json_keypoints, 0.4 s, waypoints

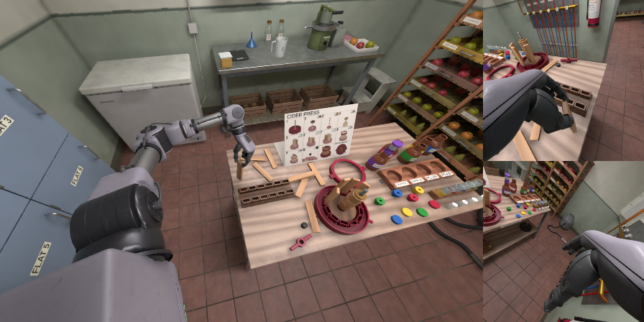R 423 -451 501, 0 0 -100, 100 0 0, 96, tips 15 -12 123, 26 105 124, 5 106 125, -16 106 122, -40 102 103. L 370 468 167, -37 -18 -91, -56 83 6, 15, tips 14 -25 124, 22 -66 126, 5 -43 69, -11 -40 62, -27 -38 56. Base. Head 65 54. Camera 190 66 789, 24 53 -81, 91 -42 0
{"right": {"points": [423.3, -451.1, 621.3, 365.3, -451.0, 501.3, 481.3, -451.0, 501.3], "thumb": [15.0, -12.1, 123.1], "index": [25.9, 105.4, 124.4], "middle": [5.0, 106.3, 125.3], "ring": [-16.1, 106.2, 121.7], "little": [-39.7, 102.0, 103.2]}, "left": {"points": [413.5, 489.8, 276.8, 359.9, 482.4, 168.3, 379.3, 453.8, 166.2], "thumb": [14.4, -24.9, 124.5], "index": [22.1, -65.9, 125.8], "middle": [5.0, -43.2, 69.0], "ring": [-11.4, -40.4, 62.1], "little": [-27.1, -37.6, 55.9]}, "base": [0.0, 0.0, 0.000], "head": [1.142, 0.946]}

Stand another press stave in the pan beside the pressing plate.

{"right": {"points": [423.3, -451.1, 621.3, 365.3, -451.1, 501.3, 481.3, -451.1, 501.3]}, "left": {"points": [424.7, 488.8, 287.2, 378.8, 470.1, 177.5, 392.2, 455.2, 176.3], "thumb": [16.4, -29.9, 123.5], "index": [22.1, -60.9, 124.8], "middle": [5.0, -44.2, 68.0], "ring": [-11.5, -40.7, 59.9], "little": [-27.1, -38.6, 54.9]}}
